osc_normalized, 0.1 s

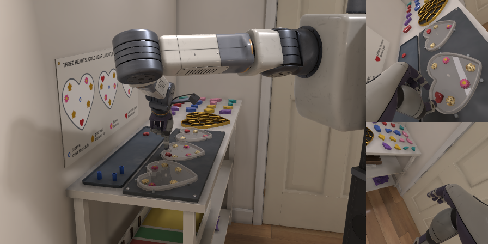R 472 -409 295, 0 0 -100, 100 0 0, 96, tips 15 -12 123, 21 106 124, 4 106 125, -13 107 122, -28 104 102. L 422 389 48, 0 0 -100, -95 32 0, 13, tips 15 -27 125, 15 -67 126, 6 -43 74, -9 -40 66, -21 -39 60. Base. Camera -693 750 456, 90 -34 -27, -35 -94 0

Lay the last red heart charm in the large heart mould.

[0.000, 0.000, 0.000, 0.000, 0.000, 0.000, -1.00, 0.000, 0.000, 0.000, 0.000, 0.000, 0.000, 0.000, 0.000, 0.000, 0.000, 0.000, 0.000, 0.000, 0.000, 0.000, 0.017, 0.002, 0.000, 0.014, -0.005, 0.064, 0.61, 0.000, 0.000, 0.000, 0.000, 0.000, 0.000, 0.000, 0.000, 0.000, 0.000, 0.000, 0.000, 0.000, 0.000, 0.000, 0.000, 0.000, 0.000]
